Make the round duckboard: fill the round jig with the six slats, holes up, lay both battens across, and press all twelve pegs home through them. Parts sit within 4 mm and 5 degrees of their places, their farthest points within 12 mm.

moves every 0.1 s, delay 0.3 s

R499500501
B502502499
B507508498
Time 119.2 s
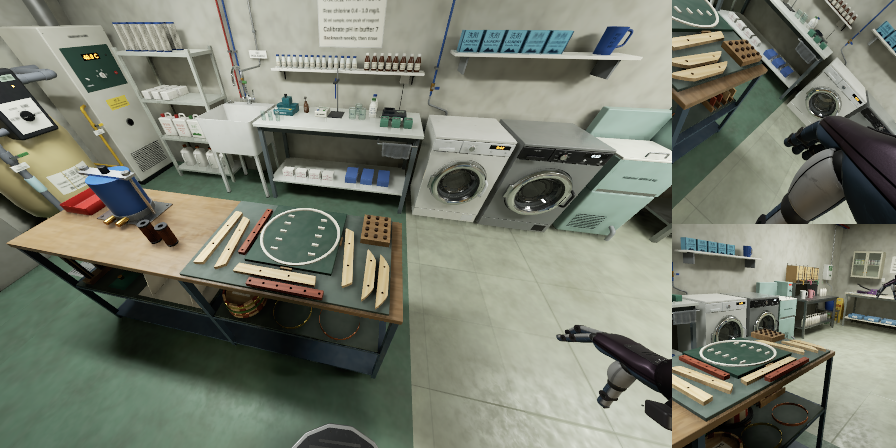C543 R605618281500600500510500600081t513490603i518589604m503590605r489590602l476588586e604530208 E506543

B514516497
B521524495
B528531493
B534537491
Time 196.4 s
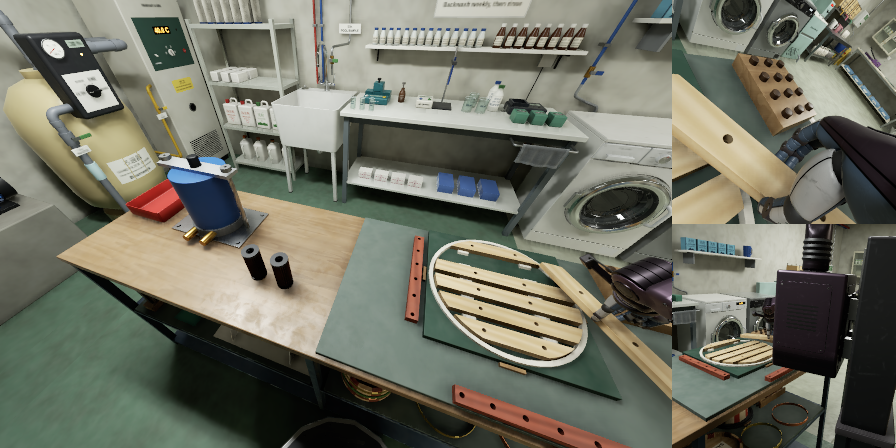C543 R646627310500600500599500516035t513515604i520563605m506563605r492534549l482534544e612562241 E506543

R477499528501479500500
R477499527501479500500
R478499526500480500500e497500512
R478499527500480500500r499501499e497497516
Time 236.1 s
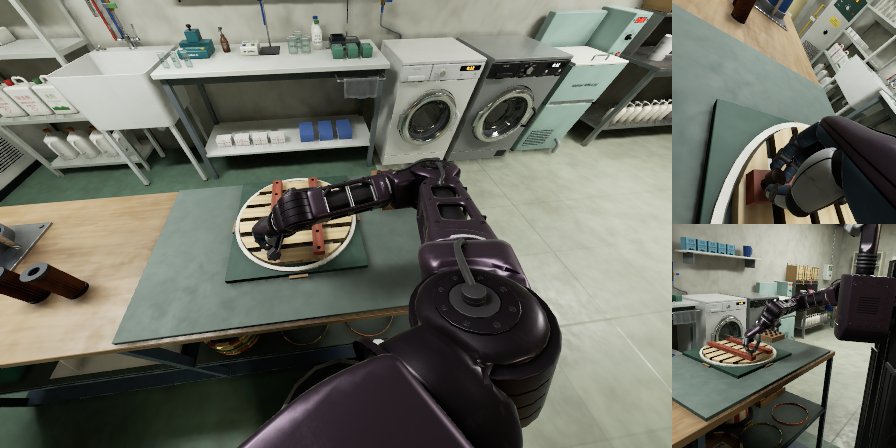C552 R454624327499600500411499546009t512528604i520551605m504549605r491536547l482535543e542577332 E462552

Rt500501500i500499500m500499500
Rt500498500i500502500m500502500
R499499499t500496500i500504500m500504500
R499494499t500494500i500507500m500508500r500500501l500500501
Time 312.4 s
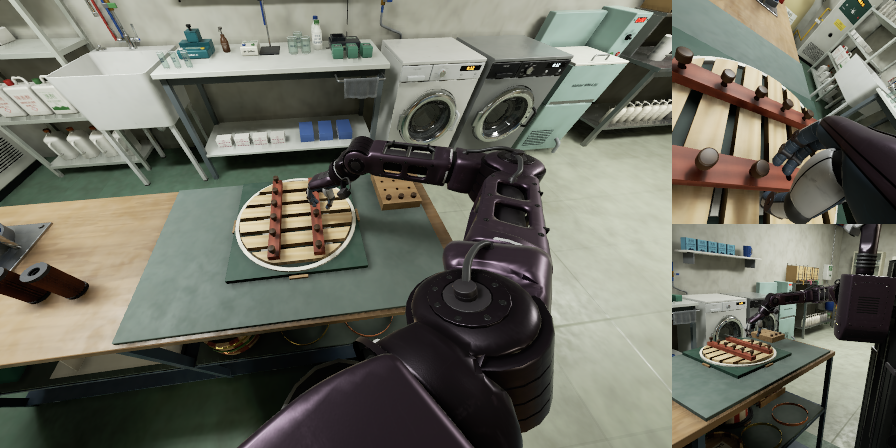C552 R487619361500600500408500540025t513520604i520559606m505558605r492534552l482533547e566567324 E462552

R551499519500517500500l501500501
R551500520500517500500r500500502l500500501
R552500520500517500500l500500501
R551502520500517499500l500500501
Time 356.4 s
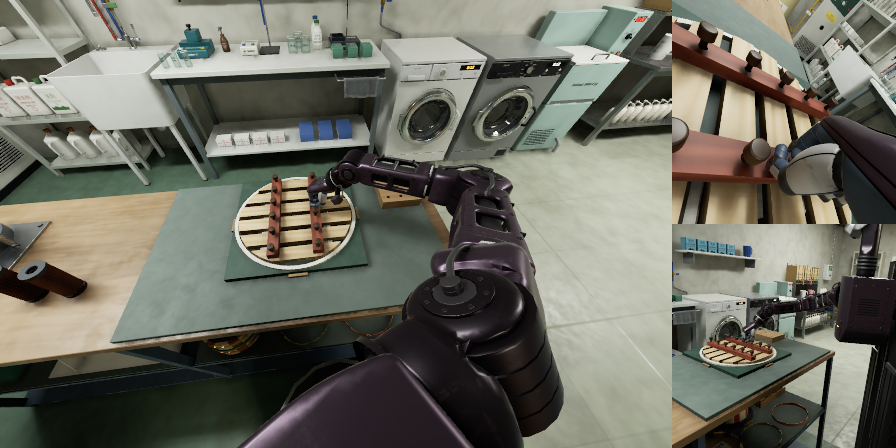C552 R482630368499600501410498543000t529554585i517535553m504534555r492532550l481532546e560577325 E462552

R504496467
R504501468
R502504476
R500508488
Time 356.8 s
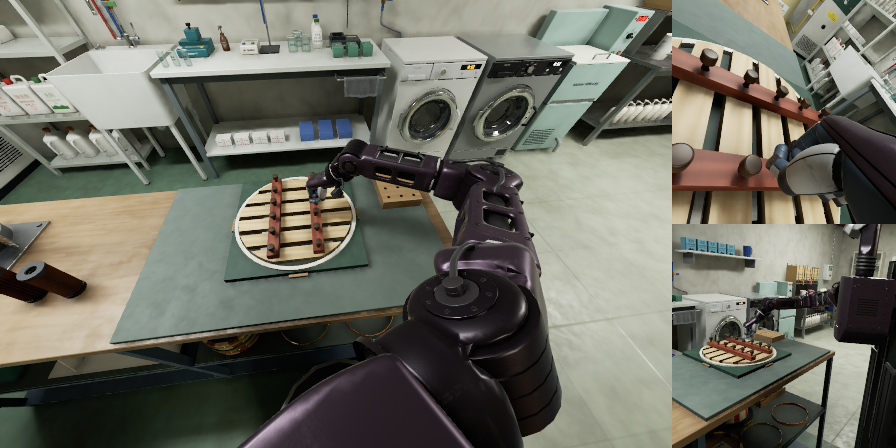C552 R483623364500600501410500543000t529554585i517535553m504534555r492532550l481532546e563574324 E462552

R499511496
R499511499
R499509499
R499508499
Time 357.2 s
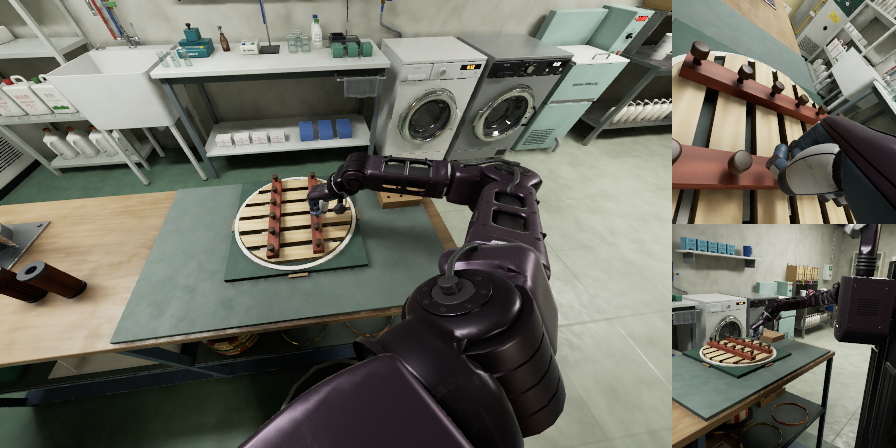C552 R484624354500600501410500543000t529554585i517535553m504534554r492532550l481532546e567572322 E462552

R499509499
R500511499
R500514499
R500516499
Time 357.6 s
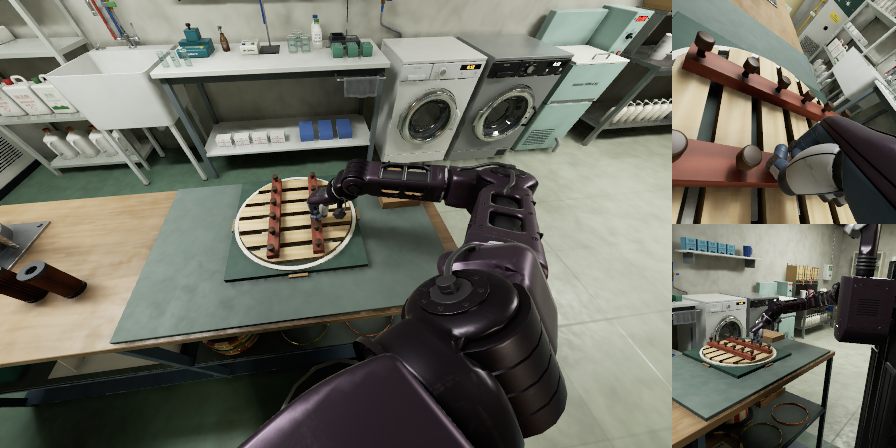C552 R484628354500600501410499543000t529554585i517535553m504533554r492532550l481532546e567574322 E462552

R501514499
R501512498
Rm500501501
hold
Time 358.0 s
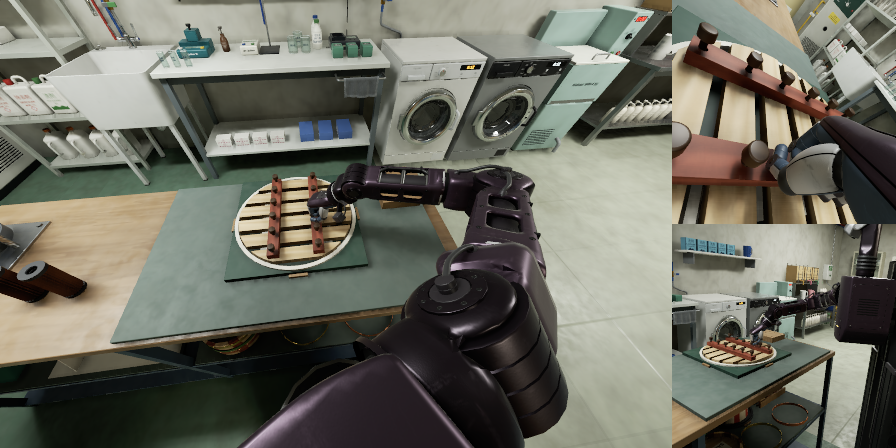C552 R483630355499600502410498543000t529554585i517535553m504533553r492532550l481532546e566575322 E462552

hold
R501503499
R501494498
R501484498
R500475495
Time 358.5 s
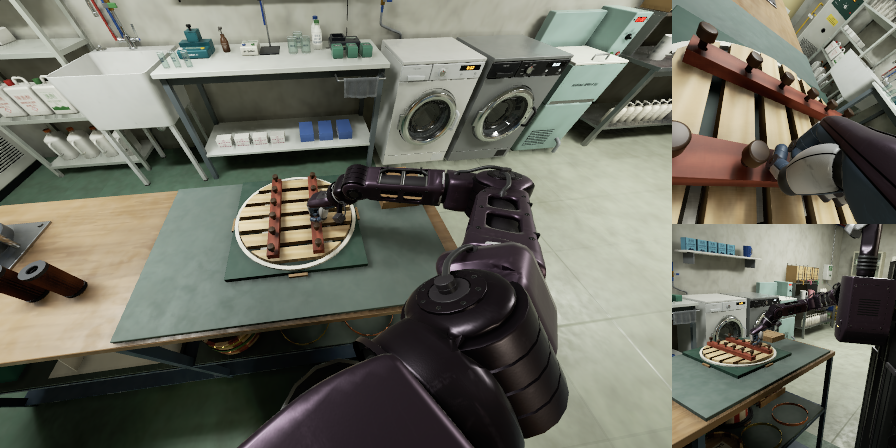C552 R483630355498600502410497543000t529554585i517535553m505533553r492532550l481532546e566575323 E462552

R501480483
R503491471
R504499467
R504503471
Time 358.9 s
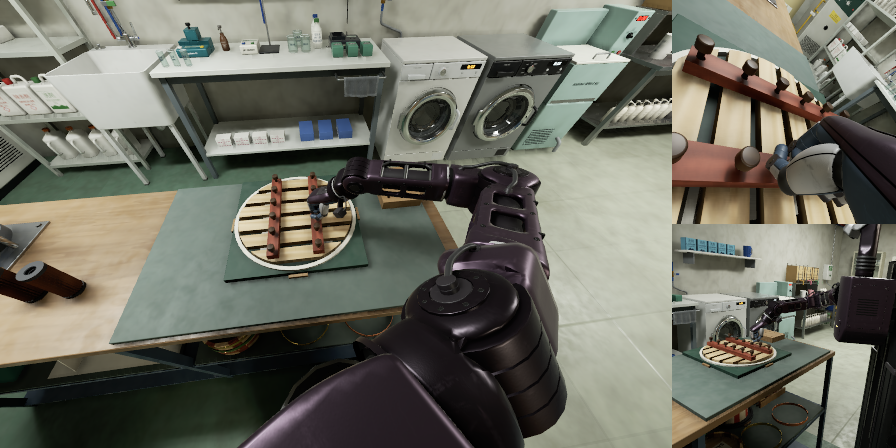C552 R484625353500600500410500543000t529554585i517535553m504534554r492532550l481532546e567572322 E462552

R502507482
R500510493
R499511498
R499510500
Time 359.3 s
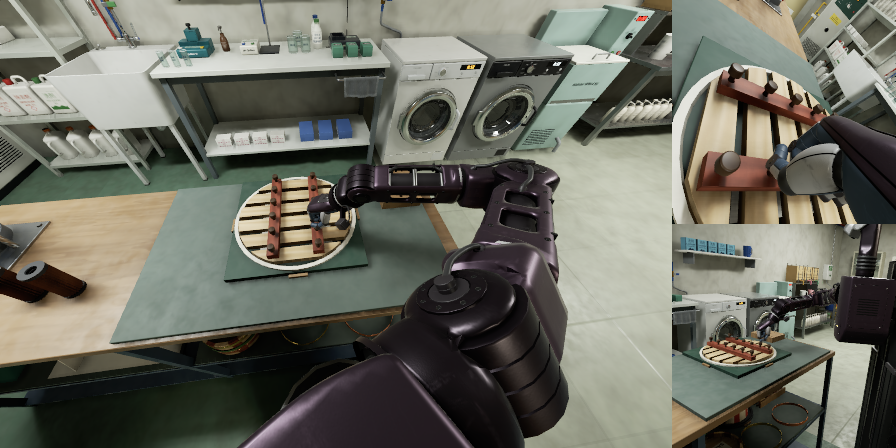C552 R485623342500600501410500543000t529554585i517535553m504534554r492532550l481532546e571569320 E462552

R499509500
R499508500m500500499
R499510499
R500513499
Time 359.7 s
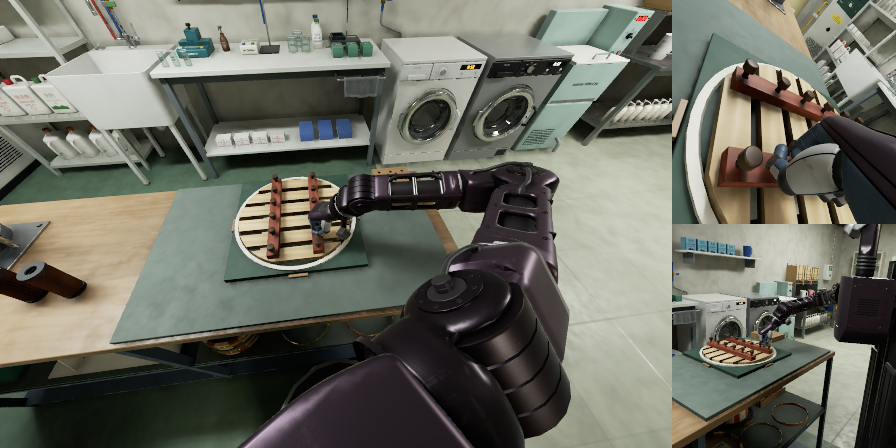C552 R486627340500600500410500543000t529554585i517535553m504534554r492532550l481532546e572571319 E462552

R500515499
R500515499
Rm500500501
hold
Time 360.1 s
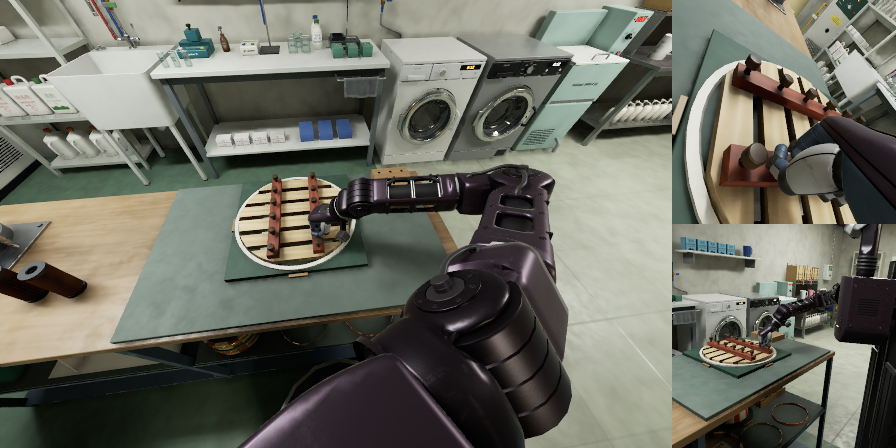C552 R485629341499600501410499543000t529554585i517535553m504534553r492532550l481532546e571572320 E462552

hold
R501503498
R501494498m500501502
R501484498
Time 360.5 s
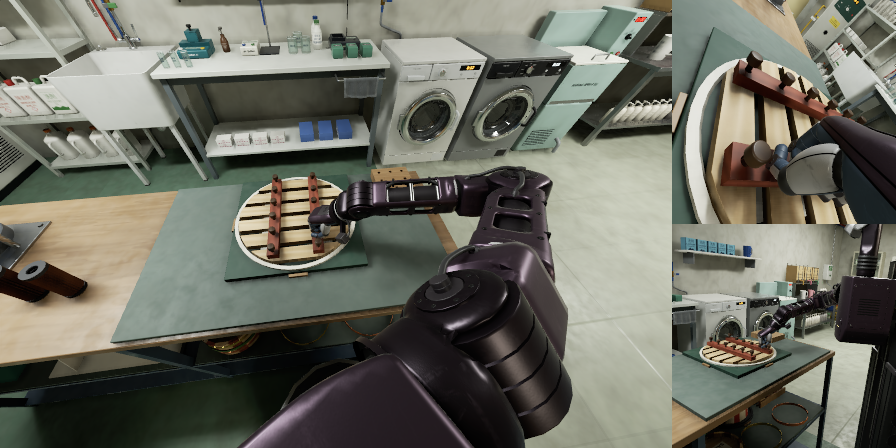C552 R485630341498600502410497543000t529554585i517535553m505533553r492532550l481532546e571573320 E462552

R500475496
R501480484m500500499
R503491471
R504499467
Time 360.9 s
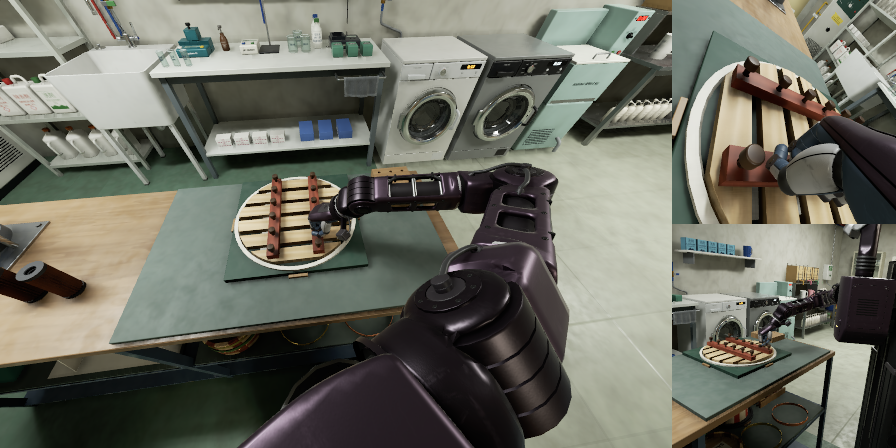C552 R486626340500600500410500543000t529554585i517535553m505534555r492532550l481532546e572571319 E462552

R504503471
R502507483
R500510493
R499510499
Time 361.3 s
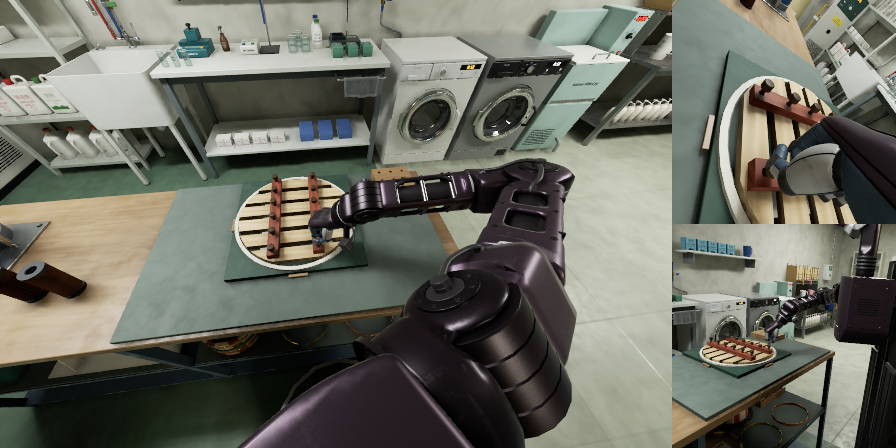C552 R487623330500600501410500543000t529554585i517535553m505534554r492532550l481532546e574568318 E462552

R499510499
R499509499
R499508499
R499510499
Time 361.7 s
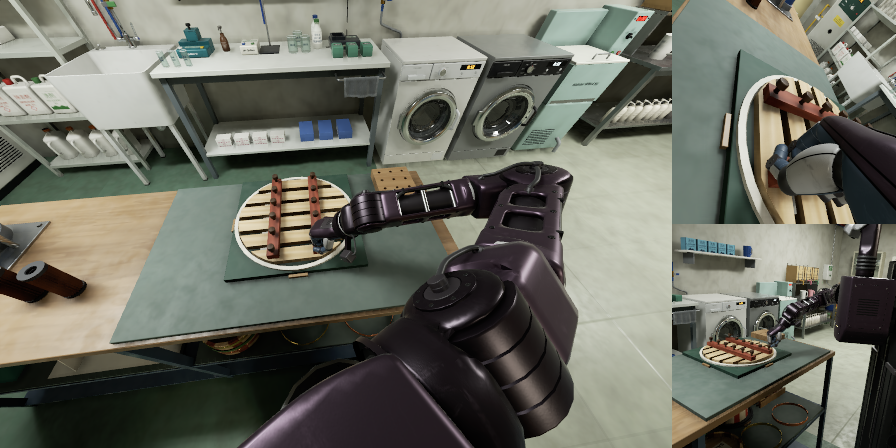C552 R487626327500600500410500543000t529554585i517535553m505534554r492532550l481532546e574568317 E462552

R499512500m500500501
R500514500
R500514500
R500512499
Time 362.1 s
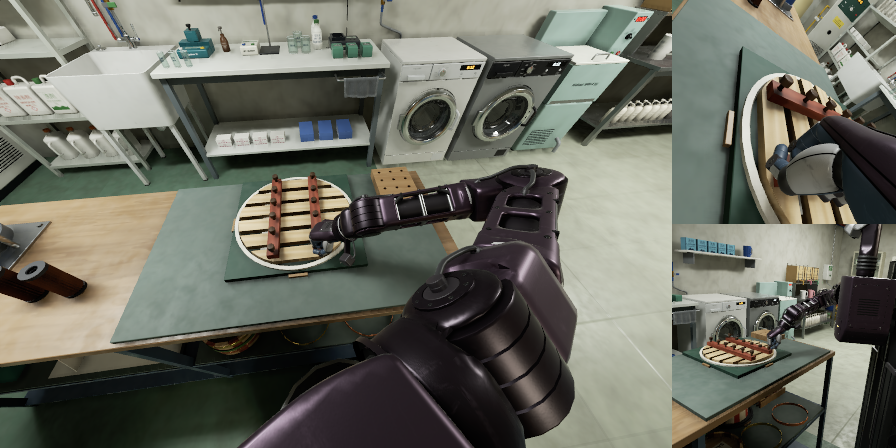C552 R487629327499600501410499543000t529554585i517535553m505534553r492532550l481532546e574570318 E462552

Rm500501502
hold
hold
R501504499
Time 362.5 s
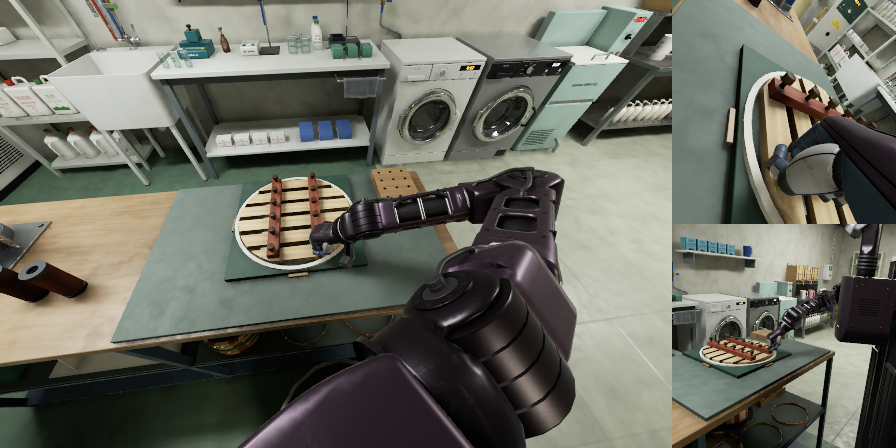C552 R487631328498600502410497543000t529554585i517535553m505533552r492532550l481532546e574571318 E462552

R501496499m499501503
R500486500m499501503
R497477500m500501501
R489479498m500500499e494497506
R479488496
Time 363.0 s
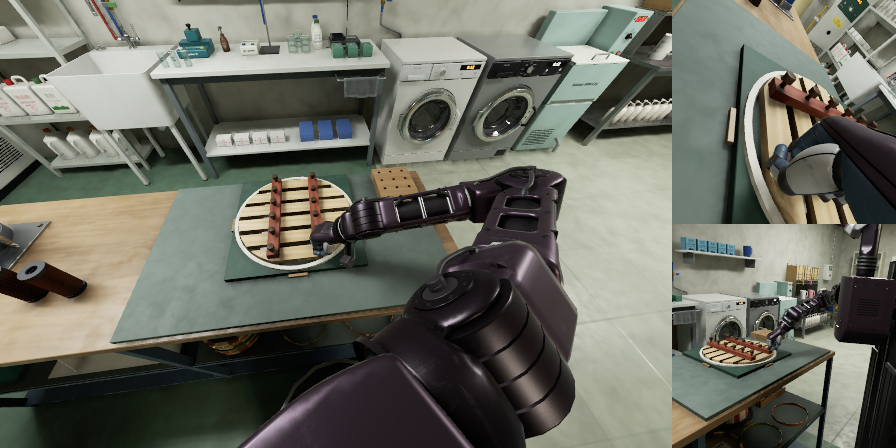C552 R487630327499600501410499543000t529554585i517535553m505534554r492532550l481532546e574570317 E462552

R465496495m500499499
R455499494
R450500493
R450500493
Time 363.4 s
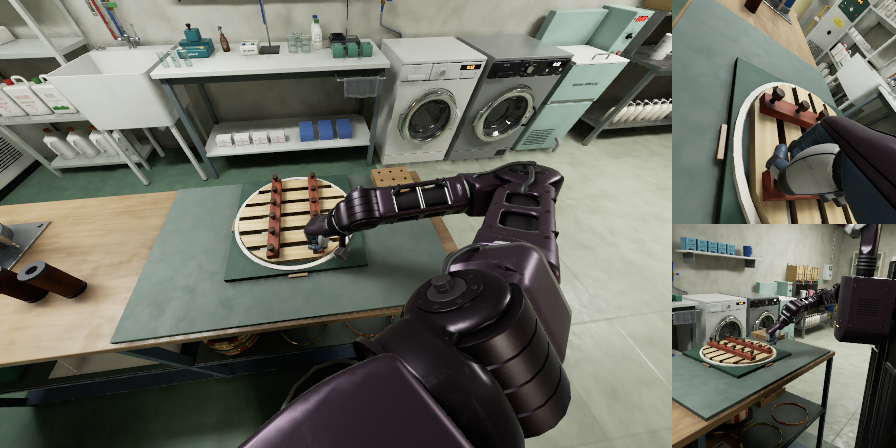C552 R483623326500600500410500543000t529554585i517535553m504534554r492532550l481532546e571571320 E462552

R461502494
R475504496
R489506497
R496508498
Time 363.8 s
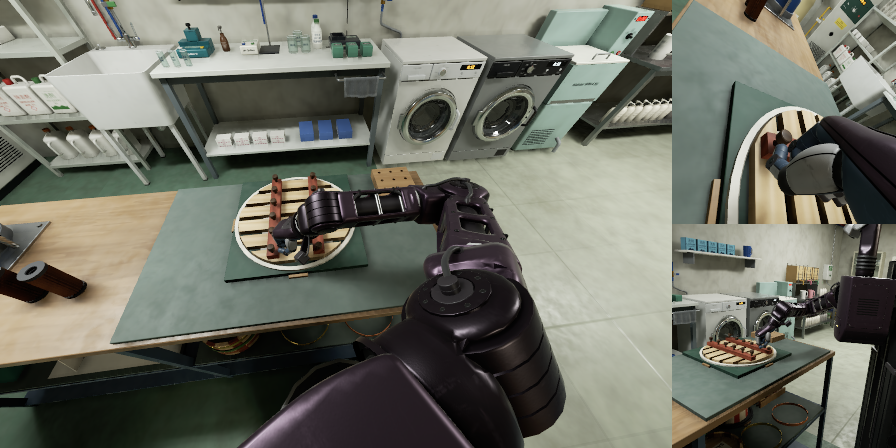C552 R464623324500600500410500543000t529554585i517535553m504534554r492532550l481532546e552585326 E462552

R500509499
R500509499
R500508499
R499509499
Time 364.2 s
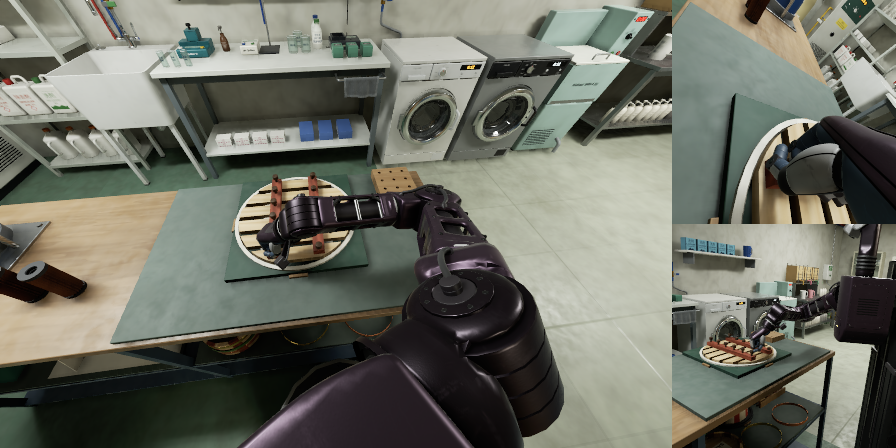C552 R458625323500600500410500543000t529554585i517535553m504534554r492532550l481532546e545590326 E462552

R499511500
R500513499
R500516499m501501501
R500515499
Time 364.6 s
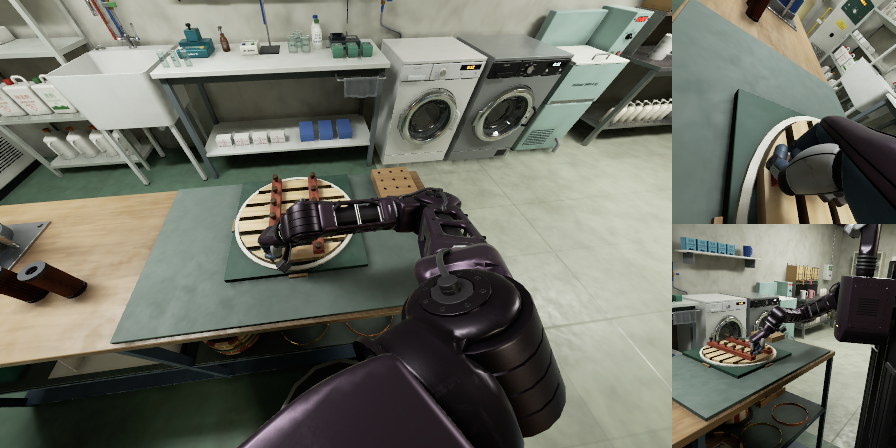C552 R458628323500600501410499543000t529554585i517535553m504533553r492532550l481532546e545591326 E462552

R500512499
hold
Rm499502502
hold
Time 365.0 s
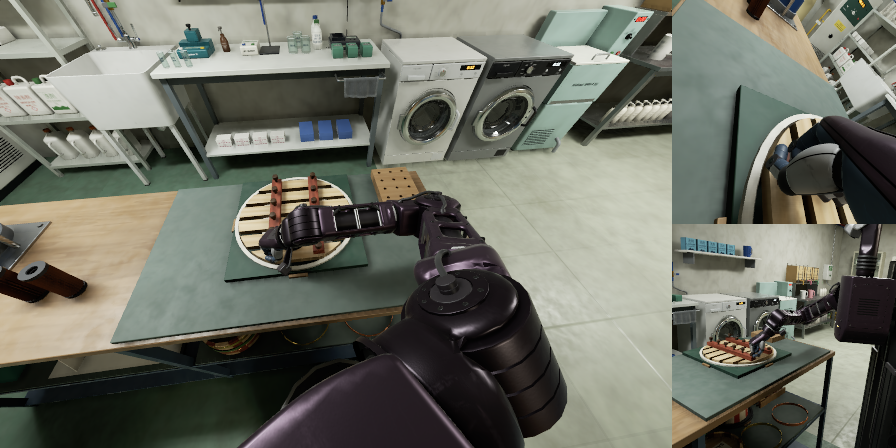C552 R457631323499600502410498543000t529554585i517535553m505533553r492532550l481532546e545592325 E462552

R501511499
R501507499
R501499499m500501503
R500489500
R499478500e497487508
R498477508m500500499
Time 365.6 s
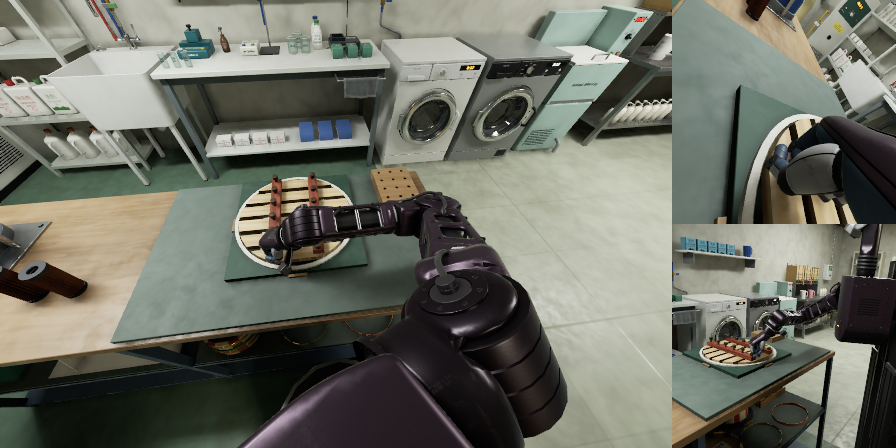C552 R457630324498600502410498543000t529554585i517535553m504534553r492532550l481532546e545592325 E462552

R497486522m500499499
R496495531m500499499
R496501531
R497504522
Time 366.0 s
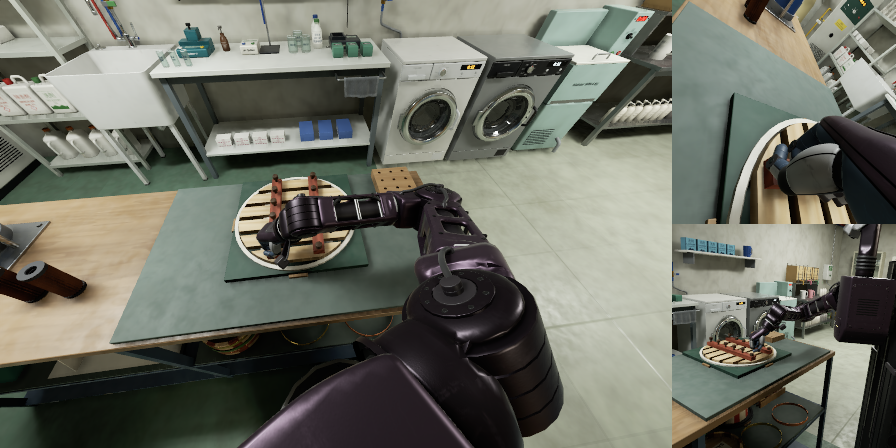C552 R458624324500600501410500543000t529554585i517535553m504535555r492532550l481532546e545588327 E462552

R498507510
R499509502
R499509499
R499508499
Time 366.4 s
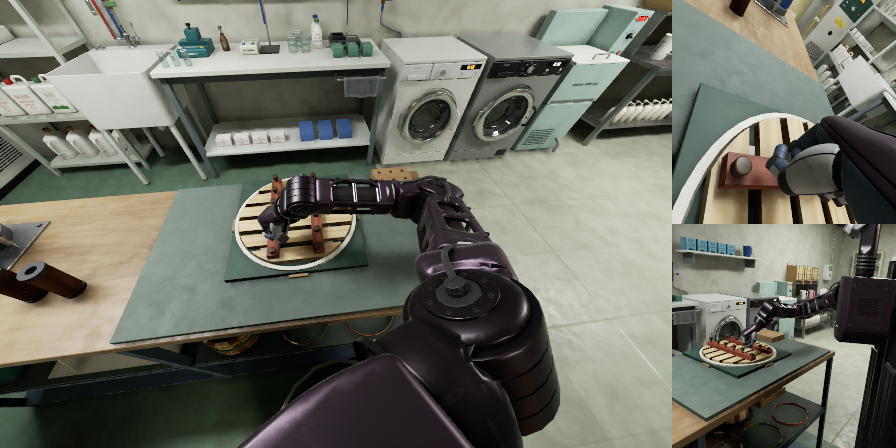C552 R456623336500600500410500543000t529554585i517535553m505534554r492532550l481532546e545586328 E462552

R500509499
R500510499
R500512499
R500515499
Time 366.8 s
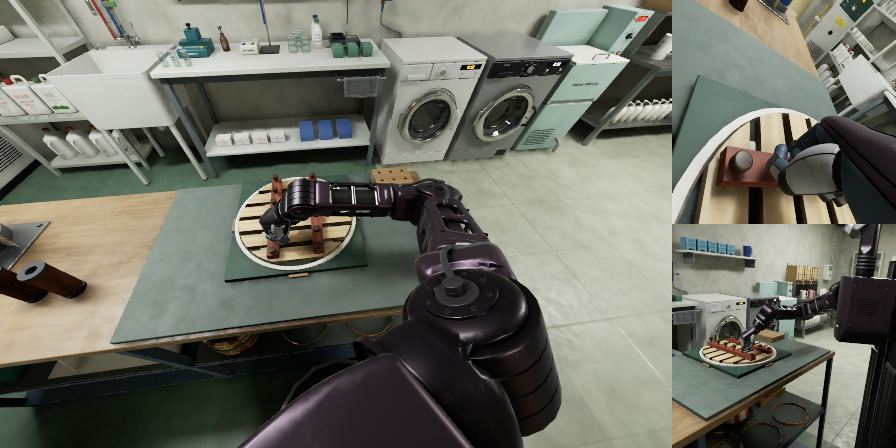C552 R456627337500600500410500543000t529554585i517535553m505534554r492532550l481532546e544587328 E462552

R500518499
R500514499
hold
Rm500501501
